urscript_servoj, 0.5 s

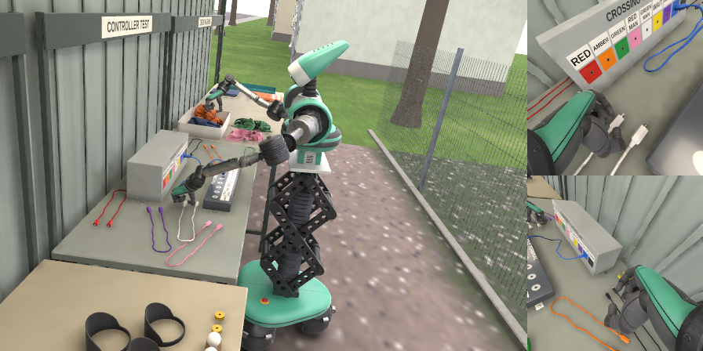R joints 36 57 -2 82 87 -92 -21, 489 -408 1071, -15 26 -96, 87 49 0, 14, tips 18 26 107, 17 67 107, 6 43 74, -10 40 66, -22 40 59. L joints 74 65 -103 86 117 -25 -22, 499 283 832, -12 -26 -96, -91 42 0, 12, tips 17 -27 105, 17 -66 107, 6 -44 73, -10 -40 65, -21 -39 59. Torso joints 317. Base. Camera 237 1923 1646, -3 -93 -36, -99 -2 13
servoj([0.6269, 1.0013, -0.0380, 1.4353, 1.5238, -1.5975, -0.3734]) # right
rq_move(217) # right
set_thumb([0.018, 0.026, 0.107]) # right
set_index([0.017, 0.067, 0.107]) # right
set_middle([0.006, 0.043, 0.074]) # right
set_ring([-0.010, 0.040, 0.066]) # right
set_little([-0.022, 0.040, 0.059]) # right
servoj([1.2958, 1.1427, -1.7970, 1.5041, 2.0431, -0.4437, -0.3828]) # left
rq_move(222) # left
set_thumb([0.017, -0.027, 0.105]) # left
set_index([0.017, -0.066, 0.107]) # left
set_middle([0.006, -0.044, 0.073]) # left
set_ring([-0.010, -0.040, 0.065]) # left
set_little([-0.021, -0.039, 0.059]) # left
set_torso([0.317])
set_base([0.000, 0.000, 0.0000])

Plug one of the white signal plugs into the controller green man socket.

servoj([0.6318, 0.9993, -0.0423, 1.4318, 1.5216, -1.5979, -0.3738]) # right
set_index([0.017, 0.067, 0.108]) # right
set_middle([0.006, 0.044, 0.075]) # right
set_ring([-0.010, 0.040, 0.067]) # right
set_little([-0.021, 0.040, 0.059]) # right
servoj([1.2572, 1.1020, -1.8074, 1.4644, 2.0236, -0.3735, -0.3367]) # left
rq_move(229) # left
set_thumb([0.017, -0.030, 0.106]) # left
set_index([0.018, -0.063, 0.108]) # left
set_middle([0.007, -0.044, 0.073]) # left
set_ring([-0.010, -0.040, 0.066]) # left
set_little([-0.021, -0.039, 0.060]) # left
set_base([0.000, 0.000, 0.0002])
